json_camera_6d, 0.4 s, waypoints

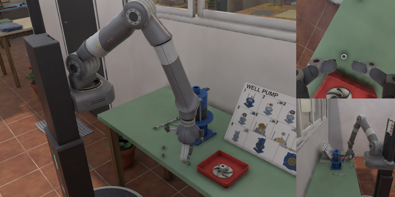R 180 260 1334, 8 89 46, 36 -45 82, 28, tips 0 -29 157, 30 125 157, 0 22 160, -30 124 157. Camera 891, -8 -89 -45
{"arm": {"position": [0.180, 0.260, 1.334], "rotation": [-0.931, -0.099, 0.352, 0.357, -0.454, 0.817], "gripper": 0.028, "thumb": [0.000, -0.029, 0.157], "index": [0.030, 0.125, 0.157], "middle": [0.000, 0.022, 0.160], "ring": [-0.030, 0.124, 0.157]}}

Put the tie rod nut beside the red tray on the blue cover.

{"arm": {"position": [0.181, 0.280, 1.342], "rotation": [-0.927, -0.102, 0.362, 0.367, -0.445, 0.817], "gripper": 0.019, "thumb": [0.000, -0.023, 0.156], "index": [0.030, 0.121, 0.160], "middle": [0.000, 0.014, 0.156], "ring": [-0.030, 0.123, 0.159]}}
